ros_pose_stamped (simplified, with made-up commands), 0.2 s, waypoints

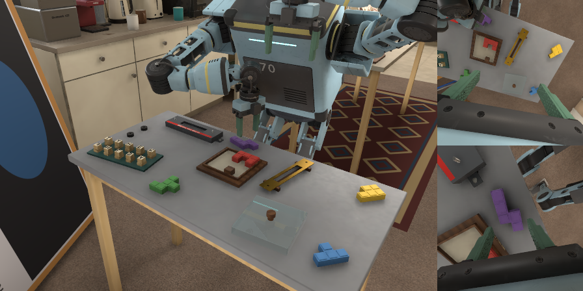R 261 -27 68, 1 0 -100, -93 36 -1, 64. L 392 150 398, 0 -1 -100, 0 100 -1, 110. Base. Camera 1265 483 629, -74 -47 -49, -54 84 0
right_pose: {position: {x: 0.2613, y: -0.0274, z: 0.0677}, orientation: {x: -0.567, y: 0.824, z: -0.002, w: 0.003}}
right_gripper: {position: 0.0637}
left_pose: {position: {x: 0.3918, y: 0.1498, z: 0.3981}, orientation: {x: 0.000, y: -1.000, z: 0.003, w: 0.002}}
left_gripper: {position: 0.1100}
base: {forward: 0.0000, left: 0.0000, turn_left: 0.000}

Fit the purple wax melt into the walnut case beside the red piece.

right_pose: {position: {x: 0.2614, y: -0.0273, z: 0.0648}, orientation: {x: -0.568, y: 0.823, z: -0.001, w: 0.003}}
